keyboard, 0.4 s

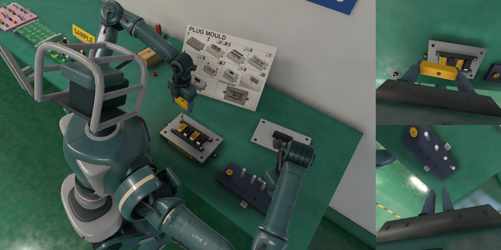R 284 763 341, 0 100 -1, 93 1 36, 16. L -6 791 718, 1 100 0, 73 -1 -69, 76. Base. Camera 944, 2 79 61, 100 -2 0

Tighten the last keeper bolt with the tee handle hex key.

L> a1 w3 e47 l1 x10
